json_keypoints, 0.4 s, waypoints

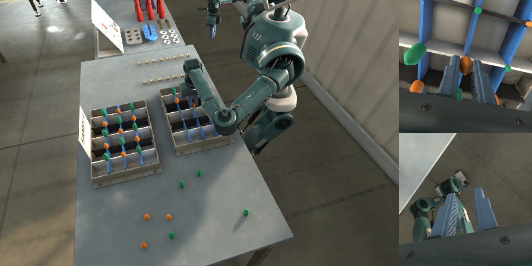R 267 -358 171, 0 0 -100, -38 -93 0, 24. L 395 145 90, 0 0 -100, 97 25 0, 17. Base. Camera 398 1015 898, -3 -65 -76, -100 4 0
{"right": {"points": [267.7, -358.2, 291.1, 275.6, -337.8, 171.1, 259.1, -378.2, 171.1]}, "left": {"points": [394.9, 144.7, 209.7, 412.8, 149.8, 89.8, 377.4, 140.7, 89.7]}, "base": [0.0, 0.0, 0.000]}

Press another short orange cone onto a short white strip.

{"right": {"points": [267.6, -358.5, 291.1, 275.6, -337.9, 171.1, 259.1, -378.3, 171.1]}, "left": {"points": [394.9, 145.4, 207.3, 405.0, 147.8, 87.3, 385.4, 142.8, 87.2]}, "base": [0.0, 0.1, 0.000]}
